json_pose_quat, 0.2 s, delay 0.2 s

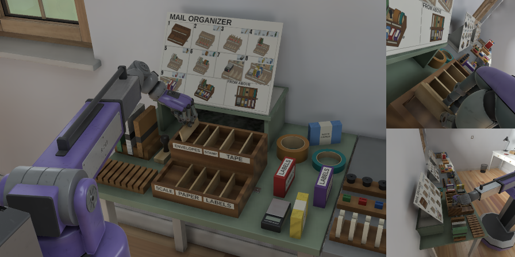R 724 23 939, 5 -16 -99, 20 -97 17, 3, tips 15 39 122, 23 59 122, 7 55 122, -8 29 66, -17 31 58. Base. Camera -531 -626 1822, 75 38 -54, 41 -91 -7
{"arm": {"position": [0.724, 0.023, 0.939], "rotation": [0.082, 0.991, 0.103, 0.018], "gripper": 0.003, "thumb": [0.015, 0.039, 0.122], "index": [0.023, 0.059, 0.122], "middle": [0.007, 0.055, 0.122], "ring": [-0.008, 0.029, 0.066], "little": [-0.017, 0.031, 0.058]}, "base": [0.000, 0.000, 0.000]}

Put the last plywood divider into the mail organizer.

{"arm": {"position": [0.724, 0.014, 0.928], "rotation": [-0.024, 0.994, 0.100, 0.030], "gripper": 0.000, "thumb": [0.014, 0.044, 0.120], "index": [0.023, 0.058, 0.122], "middle": [0.006, 0.050, 0.120], "ring": [-0.008, 0.029, 0.064], "little": [-0.016, 0.031, 0.059]}}
